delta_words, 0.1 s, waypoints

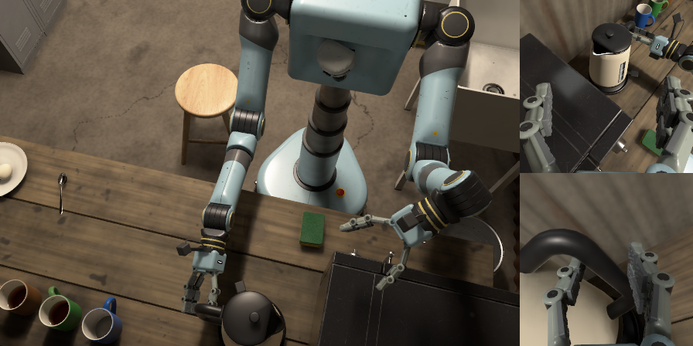R -145 1113 183, -17 16 -97, -81 54 23, 48. L 197 871 244, -74 57 -35, -43 0 90, 104. Camera 2104, 0 90 44, 100 0 0

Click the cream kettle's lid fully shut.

R down 9 away 1 tipnear 1 tipright 3 close 6 L right 11 up 1 away 4 tipright 1
